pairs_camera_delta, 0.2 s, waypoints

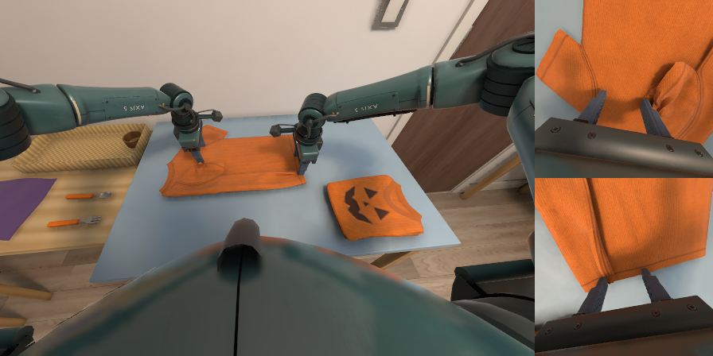R 102 -50 621, -2 48 87, -10 -87 48, 60. L -224 -89 653, -1 49 87, 10 87 -49, 60. Base. Head -6 52. Camera 487, 0 -62 -78

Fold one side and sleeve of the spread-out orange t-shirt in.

R: position x=-1 y=-7 z=+5 rotation rx=+2.0 ry=+0.0 rz=+0.0 | L: position x=+0 y=-6 z=+4 rotation rx=+2.5 ry=-0.4 rz=+0.3 | base forward=+0 left=+0 turn_left=+0.0
